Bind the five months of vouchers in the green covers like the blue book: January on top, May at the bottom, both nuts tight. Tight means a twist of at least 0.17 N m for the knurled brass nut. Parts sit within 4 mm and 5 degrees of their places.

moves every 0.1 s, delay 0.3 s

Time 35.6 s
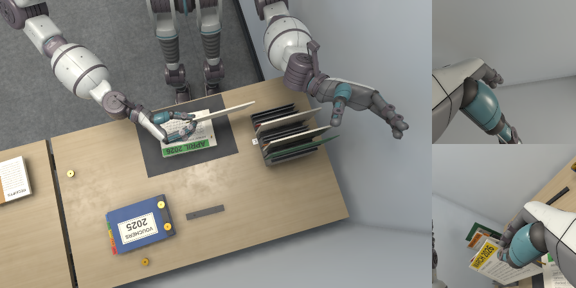C579 R479749313596501527526520405000t521547653i528567655m506567654e341731404 L584668292493444417400498510119t521514652i530370654m506370654e552759432

R481512494519501504500
R482511494519500504500
R483511494519500505500e486469474
R482511493518500505500e487470475
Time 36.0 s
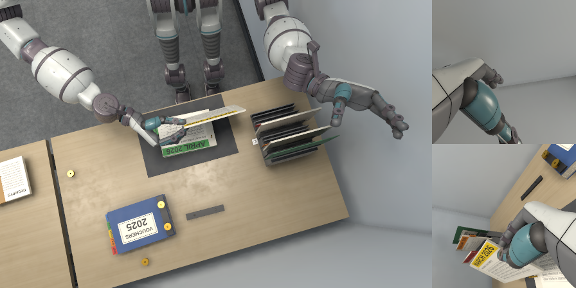C579 R472754310597500526523546414000t521547653i528567655m506567654e330716392 L585668292493444417400498510119t521514652i530370654m506370654e552759432

R481512493518500505500e490475481
R482512494519500505500e493481485
R483509494519501505500
R482512494519501505500t503525490m500493497
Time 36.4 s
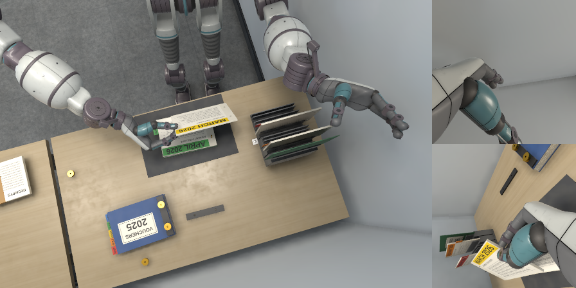C579 R463759307597498524518571432000t521547653i528567655m506567654e323702381 L585668292493444417400498510119t521514652i530370654m506370654e552759433

R482511494518500505500
R482510493518500505500
R482511493519500505500
R483512494519500505500
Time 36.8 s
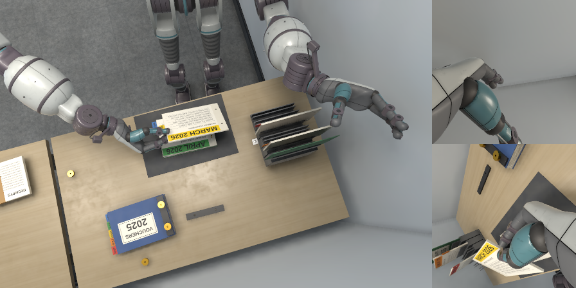C579 R456763305597498522513586451000t521547653i528567655m506567654e321698377 L584668292493444417400498510119t521514652i530370654m506370654e552759432

R484510494518500504500
R485510495516500504500
R487508495514500503500
R490507496512500503500
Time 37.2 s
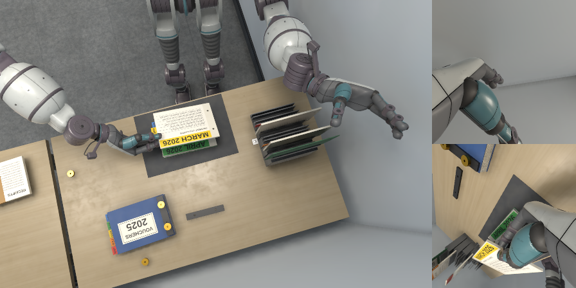C579 R448769302598499521506597478000t521547653i528567655m506568654e322694373 L584668292493444417400498510119t521514652i530370654m506370654e552759432

R493505497508500502500
R495503498505500501500
R497501499503499500500
hold
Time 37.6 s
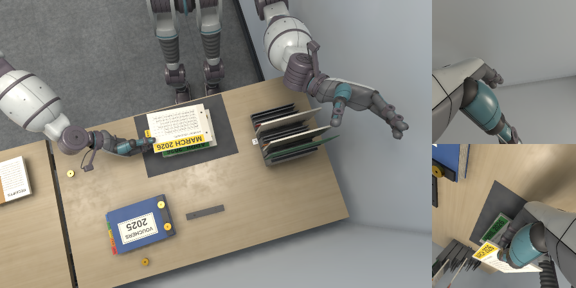C579 R443771300598499520502600496001t521547653i528567655m506568654e323694370 L584668292493444417400498510119t521514652i530370654m506370654e552759432

hold
R505504501500501500500
R510507502
R513510502501501500500
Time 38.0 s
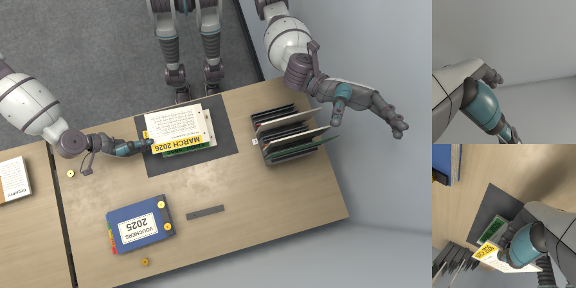C579 R442772300598499521501600501001t521547653i528567655m506568654e323695369 L584668292493444417400498510119t521514652i530370654m506370654e552759432

R512509501
R509507501
R506505502
R504504501501501499500
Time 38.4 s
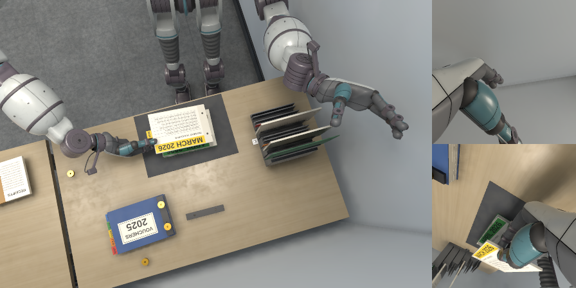C579 R445775300598500520500600501001t521547653i528567655m506568654e325697369 L584668292493444417400498510119t521514652i530370654m506370654e552759432

R502504500
R500504500
R499505500500500500500
R500506500
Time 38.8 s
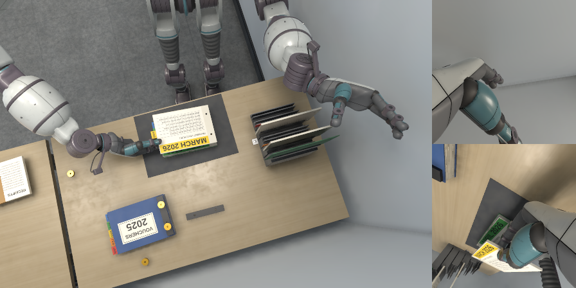C579 R448777301598499520500600501001t521546653i528567655m506568654e326699368 L584668292493444417400498510119t521514652i530370654m506370654e552759432

R500506500
R500506501
R499506500
R500504500
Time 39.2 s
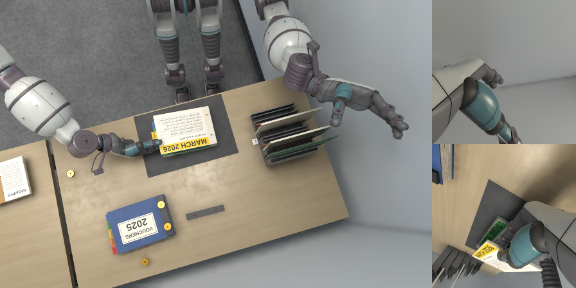C579 R448780300598499519500600502001t521546653i528567655m506568654e327701368 L584668292493444417400498510119t521514652i530370654m506370654e552759432

R500502500
hold
hold
R501501500499500504500t502520493i501487495m500495498
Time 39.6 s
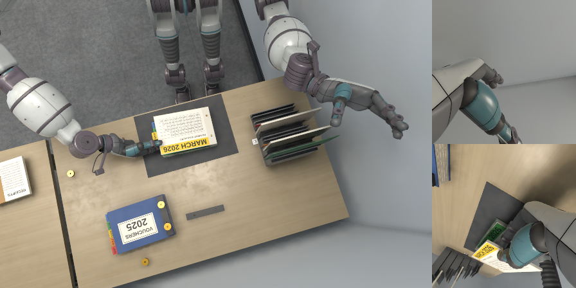C579 R448782300598499519500600502001t521546653i528567655m506568654e328702368 L584668292493444417400498510119t521514652i530370654m506370654e552759432

R502502501498500508500t501507498i501496498m500498499
R503502501497500513500t500499500i499500500m500501500e498485487
R504502501497500516500i499501500
R504501500496500518500i499501500m500501500
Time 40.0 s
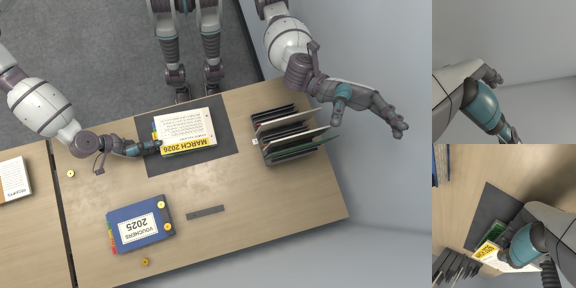C579 R448783301598501519498600501001t521546653i528567655m506568654e328701368 L584668292493444417400498510119t521514652i530370654m506370654e552759432

R504501502495500519500t500500499i500501500m500501500
R504500501495500520500t500497500i500503500m500503500
R504500501495500520500t500494500i500507500m500506500
R505500500496500519500t501496500i501507499
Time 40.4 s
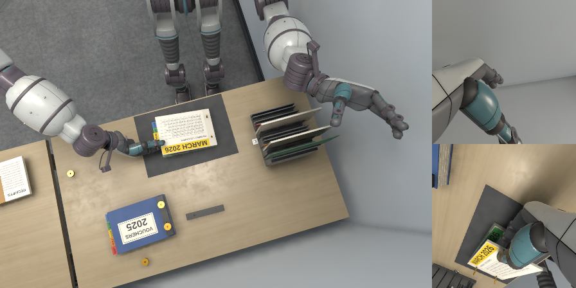C579 R449785301595526518474597496004t521545653i528569655m506570655e327694361 L584668292493444417400498510119t521514652i530370654m506370654e552759432

R504500500496500518500t501499500i502506499
R500500499497500514500
R496500499498500510500i501500500
R488500497499500505500i500498500m501499499
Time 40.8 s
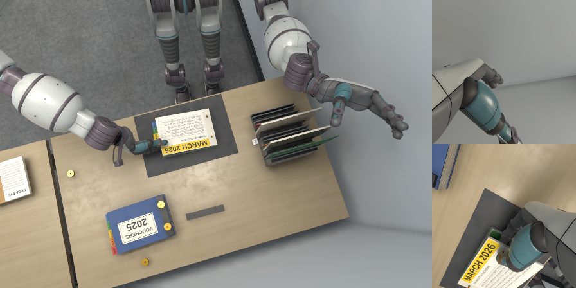C579 R450786301584551516450586490015t521540653i528576654m505576655e331694355 L585668292493444417400498510119t521514652i530370654m506370654e552759432

R484499496i500497501
R481499495m501498499
R482499496t500501500i500501500m500499500e491489504
R489497497498499497500t500502500i500498500m499500500
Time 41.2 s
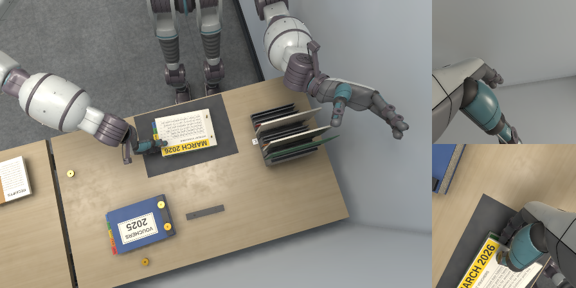C579 R447786300578561514440579488015t521541653i530577654m506576655e330693355 L585668292493444417400498510119t521514652i530370654m506370654e552759432

R498494497495497494500t500503499i500497499m499500500
R509491498493496490500t501510497i500491498m500497499
R517489498491495488500t500500501i500499500m500498500
R521487499489494486500t500505499i500497499m500498499
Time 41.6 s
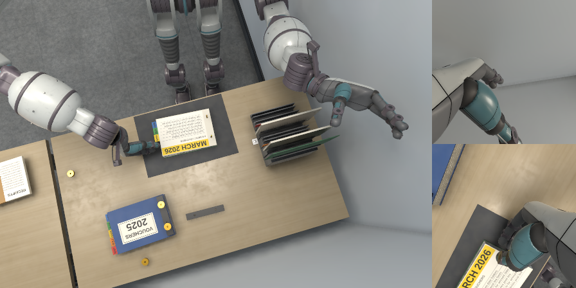C579 R442785299579559514442580486013t521542653i530575655m506576654e327689357 L584668292493444417400498510119t521514652i530370654m506370654e552759432

R523487499489494484500t499495502i500503501m500500501
R523487499489494483500
R523487498489494484500m500500501
R524486498489494484500
